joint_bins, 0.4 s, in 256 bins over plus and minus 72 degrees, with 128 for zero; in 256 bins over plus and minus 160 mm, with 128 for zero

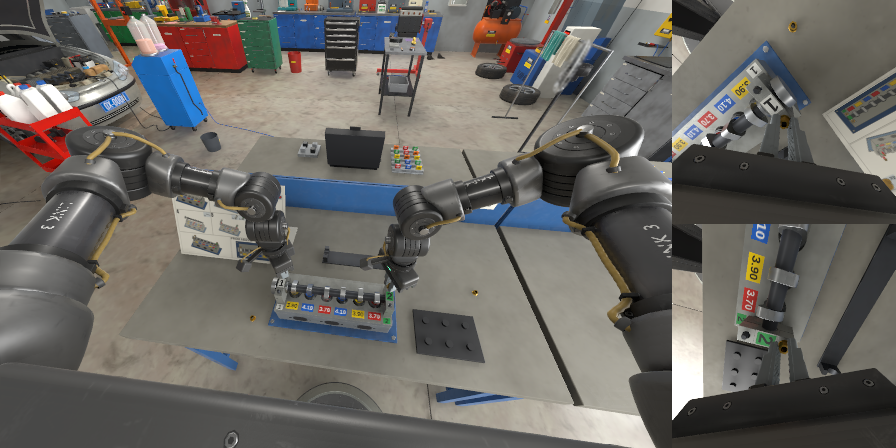R joints 96 12 -122 112 -60 -5 -111, 434 -113 145, 0 0 -100, 88 47 0, 12. L joints 90 29 -112 115 -69 -9 122, 441 200 146, 0 0 -100, 79 61 0, 12. Torso joints 909. Base. Camera 127 9 736, 66 7 -75, 11 -99 0

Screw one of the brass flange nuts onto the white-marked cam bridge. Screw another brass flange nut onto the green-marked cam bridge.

124 130 135 127 121 126 203 17 131 127 123 129 133 129 48 16 128 128 128 128
